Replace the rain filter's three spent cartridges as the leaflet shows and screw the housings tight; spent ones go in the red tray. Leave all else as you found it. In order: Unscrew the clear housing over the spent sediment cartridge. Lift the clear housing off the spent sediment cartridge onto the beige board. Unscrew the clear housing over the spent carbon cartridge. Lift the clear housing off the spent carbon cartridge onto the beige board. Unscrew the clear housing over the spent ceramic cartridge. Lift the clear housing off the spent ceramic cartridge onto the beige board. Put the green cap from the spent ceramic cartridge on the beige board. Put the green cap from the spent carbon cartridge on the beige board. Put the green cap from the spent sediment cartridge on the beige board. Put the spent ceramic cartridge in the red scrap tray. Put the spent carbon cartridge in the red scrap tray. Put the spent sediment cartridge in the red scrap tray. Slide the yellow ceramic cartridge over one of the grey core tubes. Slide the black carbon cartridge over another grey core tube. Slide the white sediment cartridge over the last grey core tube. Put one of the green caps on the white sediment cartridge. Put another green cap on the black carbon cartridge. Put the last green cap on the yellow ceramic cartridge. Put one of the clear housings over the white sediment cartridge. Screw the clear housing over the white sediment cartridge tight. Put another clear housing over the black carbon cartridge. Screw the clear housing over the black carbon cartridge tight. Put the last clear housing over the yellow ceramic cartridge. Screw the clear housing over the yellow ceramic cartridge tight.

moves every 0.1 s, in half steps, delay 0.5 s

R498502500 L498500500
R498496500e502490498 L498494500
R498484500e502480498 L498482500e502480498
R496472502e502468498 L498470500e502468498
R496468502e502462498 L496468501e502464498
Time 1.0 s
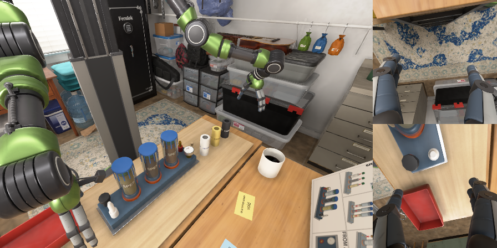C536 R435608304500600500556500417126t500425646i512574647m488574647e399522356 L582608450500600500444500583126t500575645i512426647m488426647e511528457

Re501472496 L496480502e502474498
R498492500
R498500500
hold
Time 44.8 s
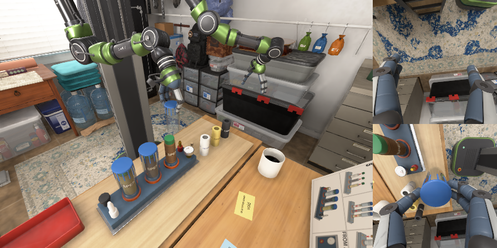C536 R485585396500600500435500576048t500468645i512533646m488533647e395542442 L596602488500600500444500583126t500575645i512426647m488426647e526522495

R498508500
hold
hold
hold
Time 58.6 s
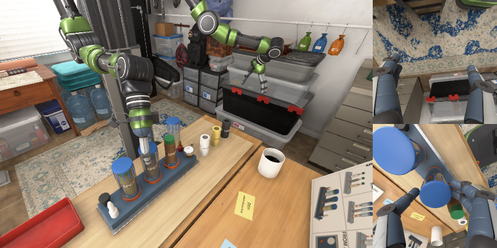C536 R470591344500600501488499599061t500461645i512538646m488538646e405535422 L596602488500600500444500583126t500575645i512426647m488426647e526522496

R496500502500620500500
R496498501500598502500t500505500i500495500m500495500
R494498501500560502500
Rt500505500i500495500
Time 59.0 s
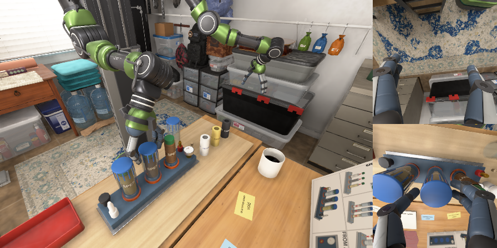C536 R470591344501600500559500580061t500461646i512538646m488538646e414529416 L596602488500600500444500583126t500575645i512426647m488426647e526522496

R496500502502508500500t500504500i500500501m500495500
R496500501502480500500t500504499i500497500m500497500
R498500500500438500500t500517495i500486497m500486498
R498502500500400498500t500530489i500475493m500476494
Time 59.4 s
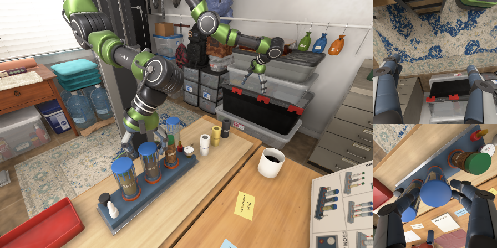C536 R470591344500600499598500521054t500464646i512536647m488535646e425518406 L596602488500600500444500583126t500575645i512426647m488426647e526523496

R498500500500382498500t500532487i500474492m500474492
R498500500498376500500t500530489i500475493m500475493
R498500500498376500500t500526491i500477494m500477494
R498500502498376500500t500524492i500478495m500478494
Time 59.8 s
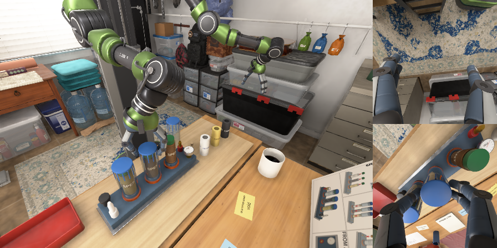C536 R470591344500600500597500526050t500467645i512535647m488534647e425518406 L596602488500600500444500583126t500575645i512426647m488426647e526523496

R498500502498376500500t500523493i500480495m500479495
R498500502498376498500t500523493m500480495
R498500502500376498500t500523494i500482496m500481496
R498500502498400498500t500512497i500491498m500490498
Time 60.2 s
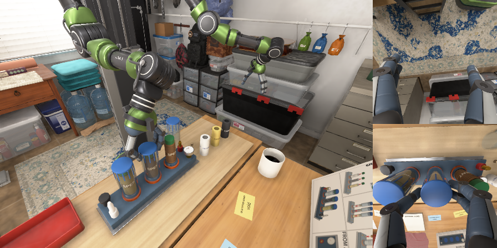C536 R470591344500600501547499588047t500469644i512533646m488533646e414530417 L596602488500600500444500583126t500575645i512426647m488426647e526523496

Rt500501500i500500501m500501500
Rt500499500i500502500m500502500
R496500501t500498500i500503500m500503500
R496500501502524498500t500497500i500504500m500504500
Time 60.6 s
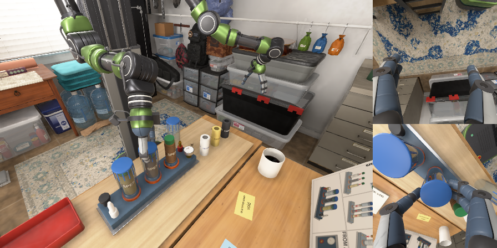C536 R471591344499600501481499598047t500468644i512533646m488533646e406534421 L596602488500600500444500583126t500575645i512426647m488426647e526523496

R496500501502564498500t500496500i500504500m500504500
R496500501500600500500t500495500
R496502501500616500500
R498500498498620500500t500498500
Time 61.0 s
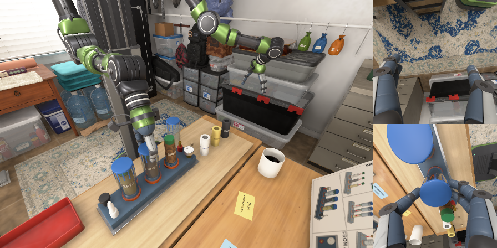C536 R471590344499600499449500586051t500466645i512534647m488534646e402536423 L596602488500600500444500583126t500575645i512426647m488426647e526523496

R498500498498620500500t500500501
R498500498498620500500
R498500500500620500500
R496500502500620500500
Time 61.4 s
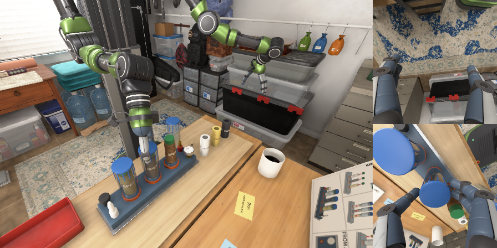C536 R470590344500600501498499600060t500461645i512538647m488538646e407534421 L596602488500600500444500583126t500575645i512426647m488426647e526522496

R496500502500620500500
R496500501500598502500t500505500i500495500m500495500
R496498501500558502500
R496500501500524500500t500505500i500495500
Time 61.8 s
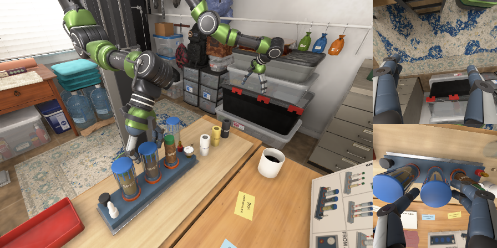C536 R470590344501600500560500580061t500460646i512538647m488538646e414529416 L596602488500600500444500583126t500575645i512426647m488426647e526522496

R496500501500508500500t500505500i500495500m500495500
R496500501502480500500t500504499i500497500m500497500
R496502499502438500500t500517495i500486497m500487497
R498502498500400500500t500529489i500476493m500477494
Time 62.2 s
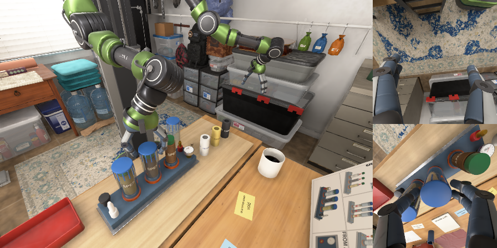C536 R470590344500600499598500521055t500464646i512536647m488535646e424518406 L596602488500600500444500583126t500575645i512426647m488426647e526523496

R498500500498382500500t500530489i500475493m500475494
R498500500498376500500t500528490
R498500500498376500500t500525491i500477494m500477494
R498500500500376500500t500524493i500479495m500479495
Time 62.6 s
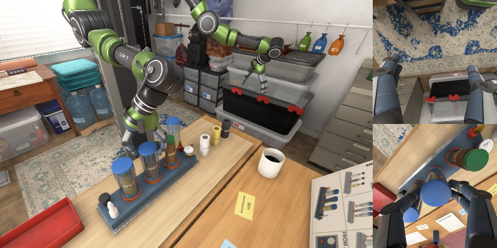C536 R470590344500600500597500526050t500467646i512534647m488534647e425518406 L596602488500600500444500583126t500575645i512426647m488426647e526523496

R498500502500378498500t500522493i500480495m500480495
R498500502498376498500t500522494i500481496m500481496
R498500502498376498500t500521494m500482496
R498500502498400498500t500511498i500491499m500491499
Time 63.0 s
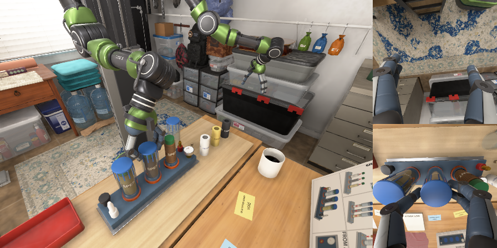C536 R470590344500600501555500583047t500469645i512533646m488533646e416528415 L596602488500600500444500583126t500575645i512426647m488426647e526523496

Rt500501500i500501500m500501500
Rt500499500i500502500m500502500
Rt500498500i500503500m500503500
Rt500497500i500504500m500504500
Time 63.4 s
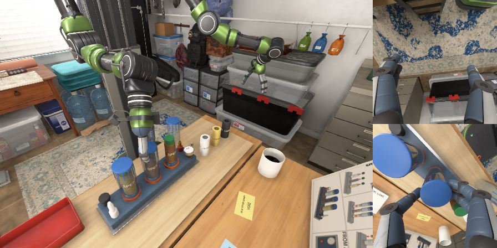C536 R471590344499600501481499598047t500468645i512533646m488533646e406534421 L596602488500600500444500583126t500575645i512426647m488426647e526523496

Rt500495500i500504500m500504500
Rt500495500
Rt500497500
R496502501500522500500
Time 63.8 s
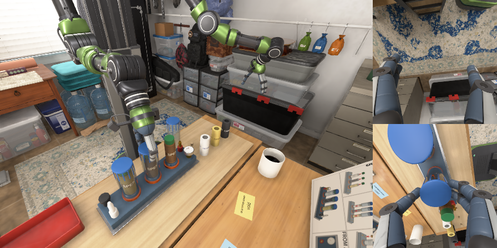C536 R471590344500600500449500586052t500466645i512535647m488534646e402536423 L596602488500600500444500583126t500575645i512426647m488426647e526522496

R496502501500562500500
R496502501500598500500
R498502500500616500500
R498500498500620500500
